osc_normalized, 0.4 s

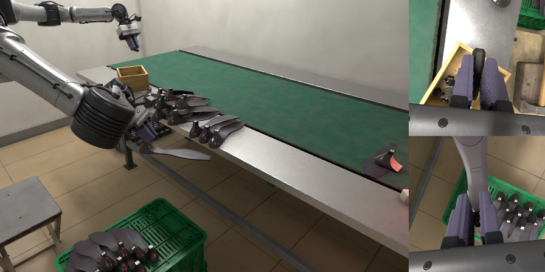R 405 -272 839, 44 -38 -81, -66 -75 0, 11. L 571 366 982, 14 -53 -84, -96 -26 0, 12. Base. Camera 164 -1081 1311, 42 76 -50, 87 -48 -1

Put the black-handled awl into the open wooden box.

[0.000, 0.000, 0.000, 0.000, 0.000, 0.000, 1.00, -0.006, 0.021, -0.086, 0.102, 0.032, 0.000, 1.00, 0.000, 0.000, 0.000]
